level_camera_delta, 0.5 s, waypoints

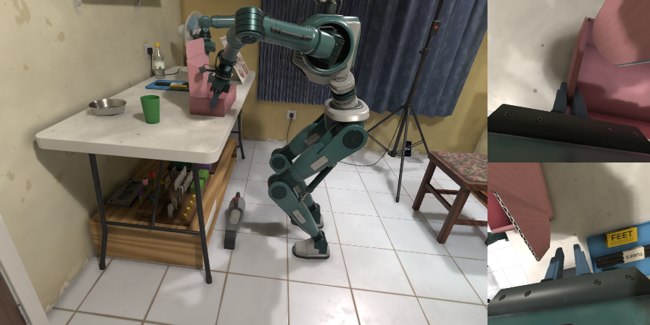R -203 264 1587, -3 99 -16, -99 -1 16, 20. L -120 364 1210, -31 95 5, 14 -1 99, 9. Base. Camera 1153, 2 47 88, 100 -4 0

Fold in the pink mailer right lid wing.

R527502452475500504536 L500506500500500500492 B500500500
